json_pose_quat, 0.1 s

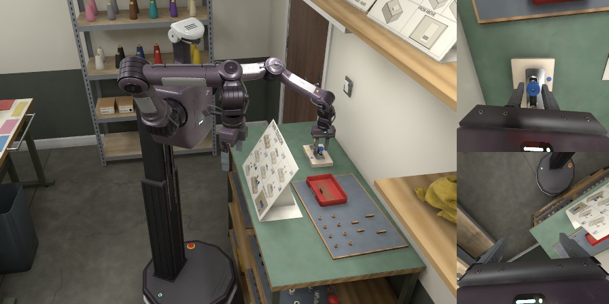R 396 -347 496, 0 0 -100, 0 100 0, 110. L 568 460 85, 0 0 -100, -92 -39 0, 36. Base. Camera 792 -1378 1238, -31 78 -55, 93 36 -1
{"right": {"position": [0.396, -0.347, 0.496], "rotation": [0.001, 0.000, -1.000, 0.000], "gripper": 0.110}, "left": {"position": [0.568, 0.460, 0.085], "rotation": [0.002, 0.834, -0.551, 0.000], "gripper": 0.036}, "base": [0.000, 0.000, 0.000]}

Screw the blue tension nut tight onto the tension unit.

{"left": {"position": [0.568, 0.459, 0.096], "rotation": [0.002, 0.834, -0.552, 0.000]}}
